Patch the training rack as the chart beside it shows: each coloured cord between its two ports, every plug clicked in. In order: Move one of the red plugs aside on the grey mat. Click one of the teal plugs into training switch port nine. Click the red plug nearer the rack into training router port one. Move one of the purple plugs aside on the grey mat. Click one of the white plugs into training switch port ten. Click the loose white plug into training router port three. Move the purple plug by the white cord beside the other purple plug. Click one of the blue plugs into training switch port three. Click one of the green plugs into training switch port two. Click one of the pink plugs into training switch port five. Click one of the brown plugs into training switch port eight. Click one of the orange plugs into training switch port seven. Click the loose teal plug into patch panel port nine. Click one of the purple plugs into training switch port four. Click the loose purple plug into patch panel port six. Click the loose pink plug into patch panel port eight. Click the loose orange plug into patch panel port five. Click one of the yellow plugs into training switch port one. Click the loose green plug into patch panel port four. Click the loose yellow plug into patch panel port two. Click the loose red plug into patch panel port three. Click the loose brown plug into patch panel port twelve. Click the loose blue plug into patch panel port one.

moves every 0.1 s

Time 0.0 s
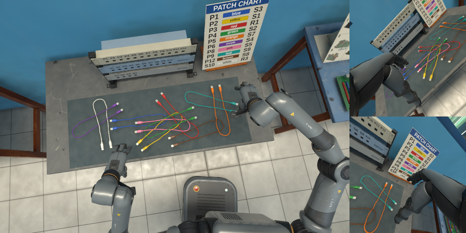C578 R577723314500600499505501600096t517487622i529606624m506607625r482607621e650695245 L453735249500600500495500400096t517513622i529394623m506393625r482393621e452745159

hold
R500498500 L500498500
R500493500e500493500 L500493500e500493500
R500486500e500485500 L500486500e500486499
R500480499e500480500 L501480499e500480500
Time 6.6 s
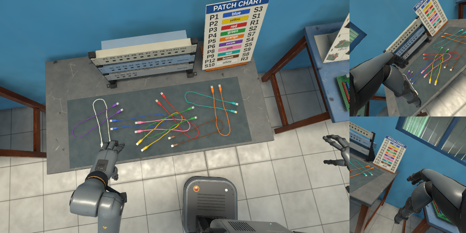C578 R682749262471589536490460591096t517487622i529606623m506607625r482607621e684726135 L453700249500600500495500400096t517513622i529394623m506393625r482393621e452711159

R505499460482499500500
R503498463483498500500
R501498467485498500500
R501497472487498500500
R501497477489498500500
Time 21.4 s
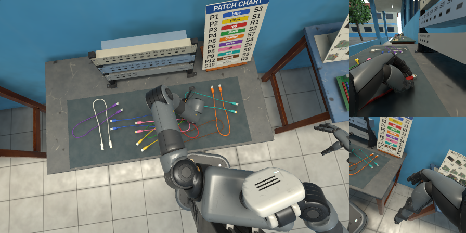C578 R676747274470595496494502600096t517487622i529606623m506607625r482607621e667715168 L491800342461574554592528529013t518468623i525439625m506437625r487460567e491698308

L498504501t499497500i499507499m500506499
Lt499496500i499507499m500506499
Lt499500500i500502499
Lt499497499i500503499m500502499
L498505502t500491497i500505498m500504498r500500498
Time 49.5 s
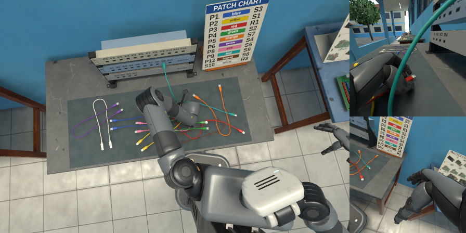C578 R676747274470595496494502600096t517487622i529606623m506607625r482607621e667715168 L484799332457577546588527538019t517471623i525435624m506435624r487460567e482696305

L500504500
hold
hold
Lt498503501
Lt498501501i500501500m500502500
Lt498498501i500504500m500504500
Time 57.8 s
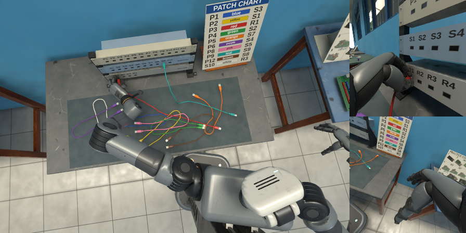C578 R676747274470595496494502600096t517487622i529606623m506607625r482607621e667715167 L429778358490563577585545474011t518467623i524443623m506437624r486457557e445687269

Li501490502m500495501r500501505
R500500501 L499500500t499503500i501490502m500499501r500501505
Li501490502r500501506
L499499501500499500500i501490502
R500500500 Lr500501504
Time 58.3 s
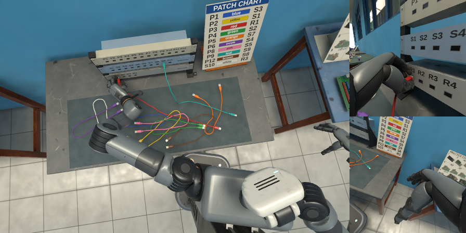C578 R676747274470595496494502600096t517487622i529606623m506607625r482607621e667715168 L429778357490563577586545475019t517471623i525437624m506435625r487460565e444687269

L499499501i501491502
L498498499
R500500500 L498500496505497497500
L499503492510494493500
L499506489513493490500
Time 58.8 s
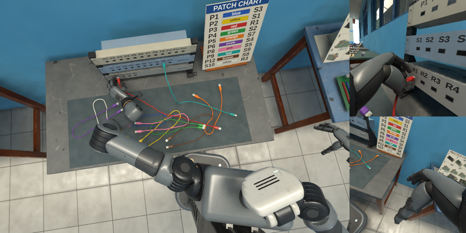C578 R676747274470595496494502600096t517487622i529606623m506607625r482607621e667715168 L428779355489556582590541484024t517472623i526428626m506435625r487460567e444688269

L499506488514492490500i500505500
L500504491514492490500i499506499
L501503494514492490500i499506499
L501503497510494492500
L500502499505497496500
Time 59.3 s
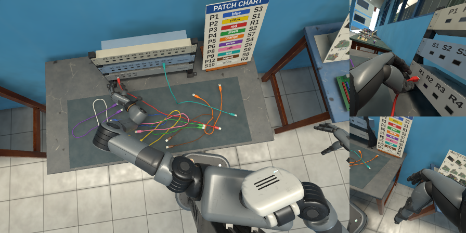C578 R676747274470595496494502600096t517487622i529606623m506607625r482607621e667715168 L428780352485539591596527504020t517472623i525435625m506435625r487460567e445694270

hold
hold
hold
hold
hold
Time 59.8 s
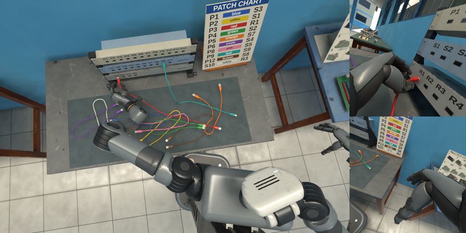C578 R676747274470595496494502600096t517487622i529606623m506607625r482607621e667715168 L428780351485538591596526505020t517472623i525435625m506435625r487460567e445694271

hold
hold
hold
Li500501500m500501500
L501499499t500496500i500505500m500505500
L502499499501501500500m500505500
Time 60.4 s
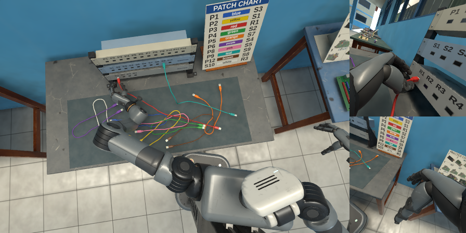C578 R676747274470595496494502600096t517487622i529606623m506607625r482607621e667715168 L428780351485538591596526505018t517471623i525437625m506436625r487460567e445694270

L502499499t500496500i499506500m500506500
L501500499500500500500t500496500i499506500m500506500
L500500500t500496500i499506500m500506500
Lt500495500i499506500m500506500
Lt500495500i499506500m500506500
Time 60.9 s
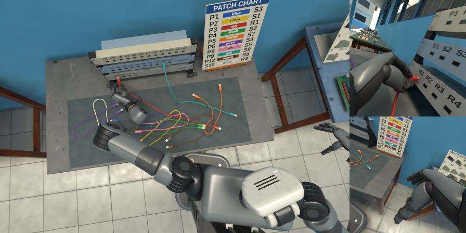C578 R676747274470595496494502600096t517487622i529606623m506607625r482607621e667715168 L429780351486538591596526504004t517466624i524445625m506446625r487460567e445694270

L499500501t500494500i499507499m500506500
L499500502t500493499i500503499m500505499
L499500503t501491497i500506498m500504498
L498500504t502489497i499506498m500505498r500500499
L498501505r500499498
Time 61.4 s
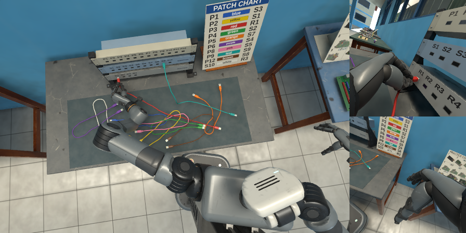C578 R676747274470595496494502600096t517487622i529606623m506607625r482607621e667715168 L429779351486538591596526504000t515464624i524452624m506451625r487460567e445694270

L498501507m500504498
L497501509r500500498
L496501512
L496501515
R499500502 L499502518
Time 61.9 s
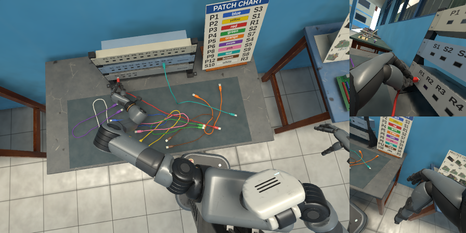C578 R676747273470595497494502600096t517487622i529606623m506607625r482607621e667715168 L427779352485538591596526505000t515465624i523454623m506452624r487460564e445695271

L500502519
L503503519t503487496i500502499m500504498
R499501504 L504503518
L503502515t503485496i500503499r500499499
L500502508t502489497i500502499m500503499
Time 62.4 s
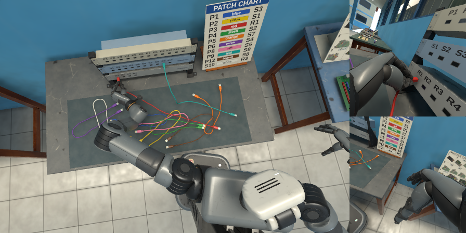C578 R676747273470595497494502600096t517487622i529606623m506607625r482607621e667715168 L428779353485538591596526505000t515464624i523453624m506452624r487459564e446695271

L498502508
L498502507
R499500504
L498502507
hold
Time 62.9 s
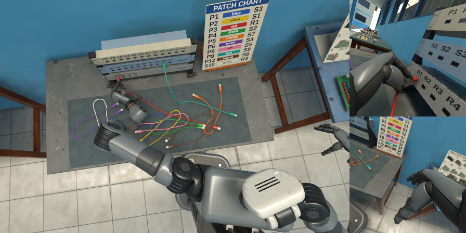C578 R676747273470595497494502600096t517487622i529606623m506607625r482607621e667715167 L428779353485538591596526505000t515464624i523454623m506452624r487459563e446695271

hold
hold
R499500503 L498502506
hold
R499500502 L499502507
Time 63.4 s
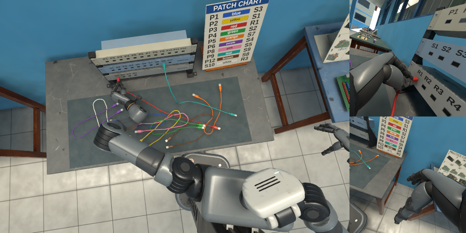C578 R676747274470595496494502600096t517487622i529606623m506607625r482607621e667715168 L428779353486538591596526504000t515464624i523455623m506452624r487459563e445694271

Lr500501501
L499501506t502495498i500495501m500497499
Lt502502499i501487502m500488501r500501503
L499501505t502507500i502482502m500488500r500500503
L500500503t501508500i502481501m500484501
L501497495i502481501m500491500
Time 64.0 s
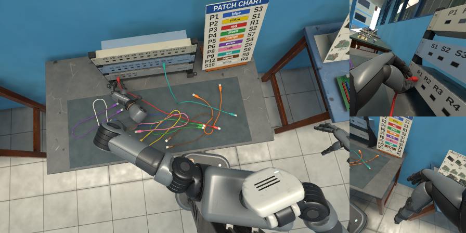C578 R676747274470595496494502600096t517487622i529606623m506607625r482607621e667715168 L428779353486538592596526505016t517471624i525439624m506437624r487460566e445694271

L502493484t500502500i501486501
L504486467i500498500m500499500
L504480456500501500500i500502500
R500500499 L498480454499504500500i500504500
L492485460498509501500
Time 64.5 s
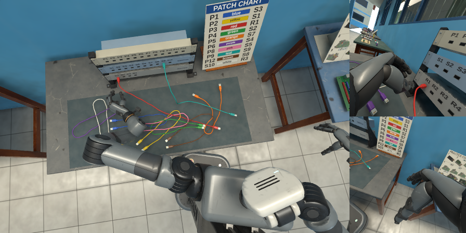C578 R676747274470595496494502600096t517487622i529606623m506607625r482607621e667715168 L429770334489539591597526501021t517472624i525434624m506434624r487460567e441684259

R500500500 L487493474495517502500
L483499485492523502500
L480502490491526503500
L480504491491527504500
L480506493491526505500
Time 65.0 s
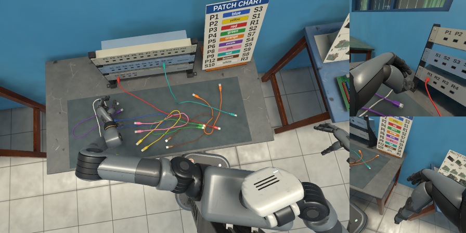C578 R676747274470595496494502600096t517487622i529606623m506607625r482607621e667715168 L421771326525551582586528457020t517471624i525435624m506434624r487460567e439676246

L480507495491526506500
L481509496492526507500
L483511496493526507500
L485512497493526508500
L488514498494525508500
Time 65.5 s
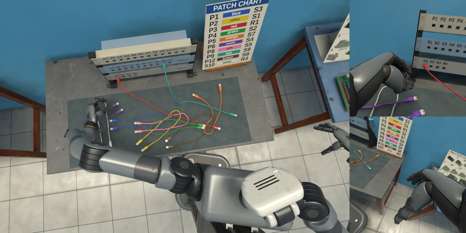C578 R675747274470595496494502600096t517487622i529606623m506607625r482607621e667715168 L412777323551565556551529419020t517471624i525435624m506434624r487460567e439682252

L490516500495525509500
L493517501496523508500
L496519502498515506500
L498520502499508504500
L499515501
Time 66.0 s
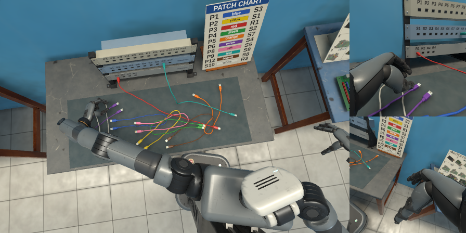C578 R675747274470595496494502600096t517487622i529606623m506607625r482607621e667715168 L410786323558573536522528407020t517471624i525435624m506434624r487460567e442700263

L499509500500501500500
R500500500
hold
hold
hold
L505504504500500501500
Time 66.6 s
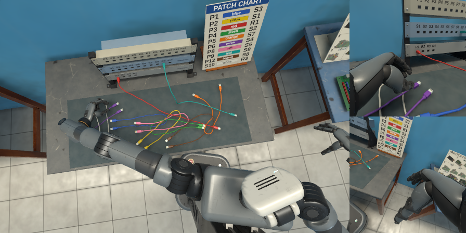C578 R675747274470595496494502600096t517487622i529606623m506607625r482607621e667715168 L409789323559573535521528406020t517471624i525435624m506434624r487460567e443704263

L511509508500500502500
L514515511499500502500
L514519511499500503500
L511521508
L506518504
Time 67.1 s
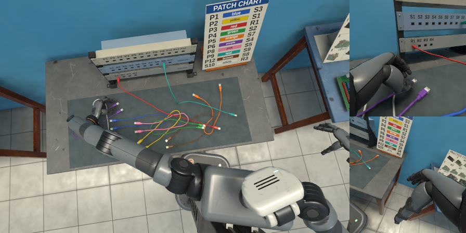C578 R676747274470595496494502600096t517487622i529606623m506607625r482607621e667715168 L416797327556575534519528406020t517471624i525435624m506434624r487460567e444707266

L502513501
L500508500
hold
L501504501
Lt498502500
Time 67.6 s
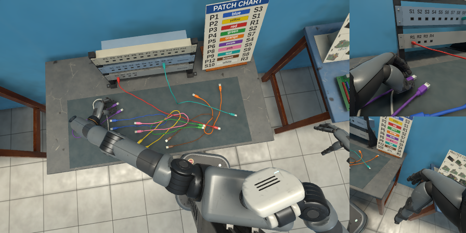C578 R676747274470595496494502600096t517487622i529606623m506607625r482607621e667715168 L416800327556576534519528406019t519470623i525435624m506434624r487460567e446711266

Lt497502500
Lt497499500i500501500m500502500
Lt498497500i500504500m500505500
hold
Lt498497500i500504500m500505500
Lt498497500i500504500m500505500
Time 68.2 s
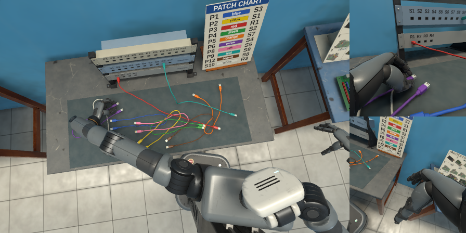C578 R676747274470595496494502600096t517487622i529606623m506607625r482607621e667715168 L416800327556576534519528406011t519467623i525440624m506440625r487460567e446711266

Lt498497500i500504500m500505500
Lt498496500i500504500m500501500
Lt498501500i500504500m500499500
hold
Lt498494498i500502499m500505498r500500499
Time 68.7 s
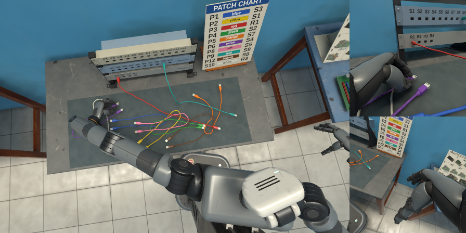C578 R676747274470595496494502600096t517487622i529606623m506607625r482607621e667715168 L416800328556576534519529406008t519467624i524444625m506441625r487460567e446711266

Lt499487496i500505498m500508497r500500497
Lt500482494i499507497m500509496
Li499508497r500500497
L501503500499500500500r500500497
Lr500500497
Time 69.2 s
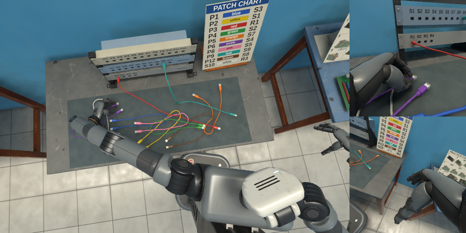C578 R676747274470595496494502600096t517487622i529606623m506607625r482607621e667715168 L416800328556576534520528406005t518464623i524443625m506442624r487459562e446711266

Lr500500497
hold
Lr500499497
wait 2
L501493499t501485495m500509496r500499499
L501482499
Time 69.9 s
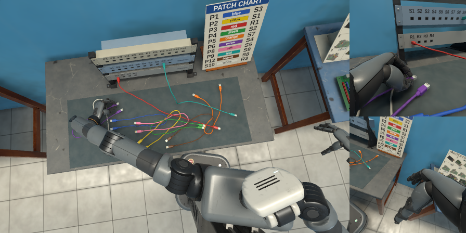C578 R676747274470595496494502600096t517487622i529606623m506607625r482607621e667715168 L416800327556576534519528406003t518464623i524446624m506442625r487458557e445709266

L500466497t501488496i500504498m500509496r500499499
L500457493t500487495m500510495
L491457488t500486495
L480464485500499500500
L468480487500494499500m500511495
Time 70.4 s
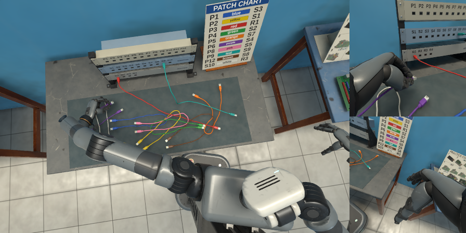C578 R676747274470595496494502600096t517487622i529606623m506607625r482607621e667715168 L412780323555576535520528406002t519463623i524447623m506442625r486457557e441689260

L462494491501488498500t499491497i500500501m500508496
L463502493501481499500m500509496
L466504494501476499500t500489496i500501499m500510495
L468504494501474499500t500487496i500502499m500511495
L470505494501475499500t500486495i500503498
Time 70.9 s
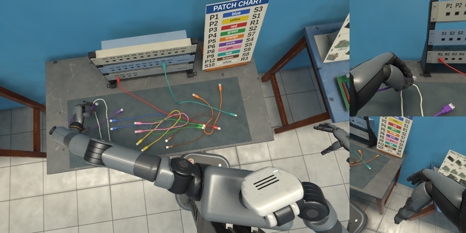C578 R675747274470595496494502600096t517487622i529606623m506607625r482607621e667715168 L393780320541574553552528420002t519463623i524447623m506442625r486457557e439690256

L469508495501475499500i500503499
L470513496501474500500
L475519497501474500500
L481523497501476500500
L489525498501483500500
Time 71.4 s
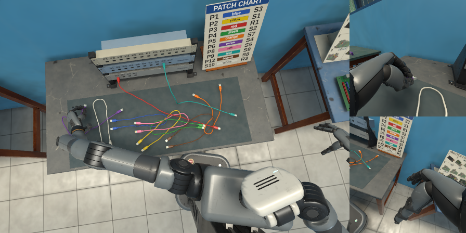C578 R675747274470595496494502600096t517487622i529606623m506607625r482607621e667715168 L377787318513573567583529452002t519463623i524447623m506442625r486457557e439693254

L495525499500491500500i500502499m500512494
L498519500500496500500
L499510500t499489497i500501500m500511495
L500503500t499492497i500499500m500510495
hold
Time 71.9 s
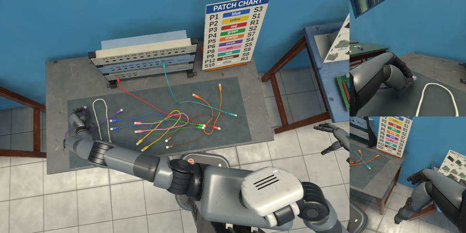C578 R675747274470595496494502600096t517487622i529606623m506607625r482607621e667715168 L376795318508573568587529459002t519463623i524447623m506442625r486457557e440700255

hold
hold
L500504500
L500507500
L500507500
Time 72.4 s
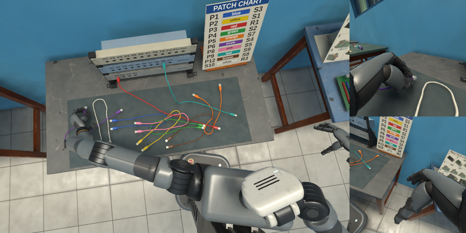C578 R675747274470595496494502600096t517487622i529606623m506607625r482607621e667715168 L376797317508573568587529459003t519463623i524446623m506442625r486457557e440702255

L500505500
L500505500
L500503500
hold
hold
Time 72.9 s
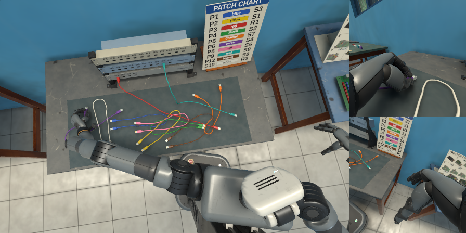C578 R675747274470595496494502600096t517487622i529606623m506607625r482607621e667715168 L376799317508573568587529459003t519463623i524446623m506442625r486457557e440704256

hold
L500503500
L500505500
hold
hold
Lt498491497i500499501m500510495
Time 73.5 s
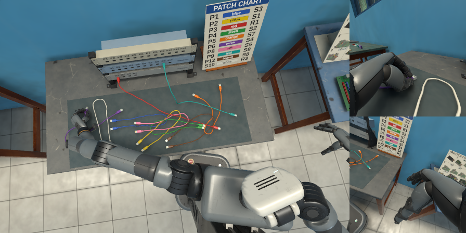C578 R675747274470595496494502600096t517487622i529606623m506607625r482607621e667715168 L376800317508573568587529459003t519463623i524446623m506442625r486457557e441705256

hold
L499501500
L499503500i500501500
L500504500
L501505500t499489496i500503499m500511494
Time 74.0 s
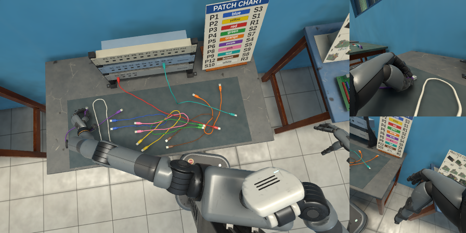C578 R676747274470595496494502600096t517487622i529606623m506607625r482607621e667715168 L376801317508573568586529459004t519464623i524444624m506442625r486457557e441706256

Lt499488496m500512494
Lt499486495i500505498
Lm500512493
Lt499490497i500503499m500509496
L500504500t500496499i500501500m500503499
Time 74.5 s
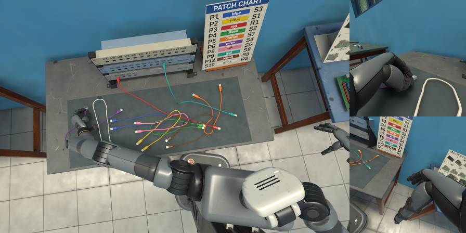C578 R676747274470595496494502600096t517487622i529606623m506607625r482607621e667715168 L376801317507573568586529459004t519464623i524444624m506442625r486457557e441706256

Lt500501500i500499500m500499500
Lt500501500i500498500m500499500
Lt500502500i500498500m500498500
Lt500502500i500497500m500498500
Lt499505500i501494500m500495500r500501502
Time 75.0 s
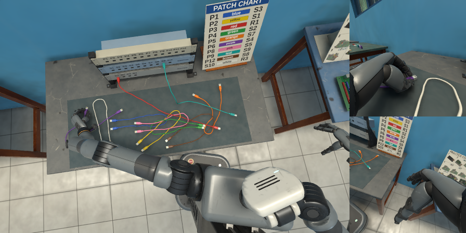C578 R676747274470595496494502600096t517487622i529606623m506607625r482607621e667715168 L376801317507573568586529459009t519466623i525441624m506440624r486457557e441707256

L501502500t498507500i501494500m500494500r500501505
Lt497508500m500494500r500501505
Lt497509501m500498500r500501506
Lt496509501i500499500m500501500r500501505
Lt496510502r500501504
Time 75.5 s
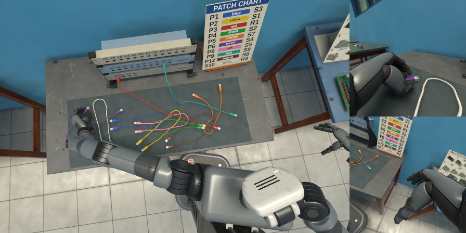C578 R676747274470595496494502600096t517487622i529606623m506607625r482607621e667715168 L376801318507573568587529459018t518469622i525436624m506435625r487459565e441706256

L501501500m500501500
L501501499t496510502r500500501
L501501499
hold
Lt497508501
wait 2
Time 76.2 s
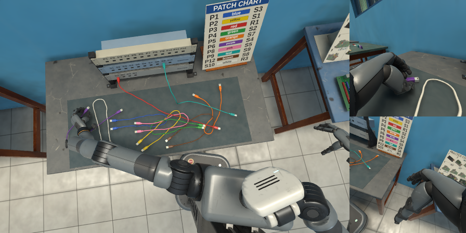C578 R676747274470595496494502600096t517487622i529606623m506607625r482607621e667715168 L376800318508573568587529459021t517472623i525435624m506435625r487460566e441705256

L501492499
L501480499
L500463500500496500500t499500501
L502453497500493500500t502494500
L511454486500491500500t502493499
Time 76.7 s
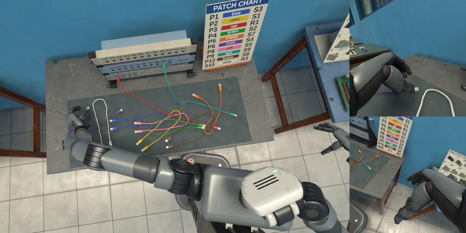C578 R675747274470595496494502600096t517487622i529606623m506607625r482607621e667715168 L376787317504573568589529464025t515477624i525435624m506435625r487460566e438689252

L521464474500490500500t502495499
L528479465501489500500
L532491459501489499500
L534498456500490499500
L534500456500490500500
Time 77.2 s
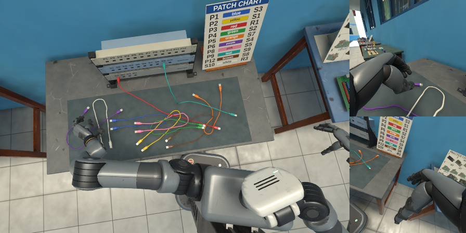C578 R675747274470595496494502600096t517487622i529606623m506607625r482607621e667715168 L389775300491573567594529481020t517472624i525435624m506435625r487460566e441669239

L534501456501492500500
L534501456501495500500e503491490
L534502456e502494493
L533504457e500499501
L531513458e496511510
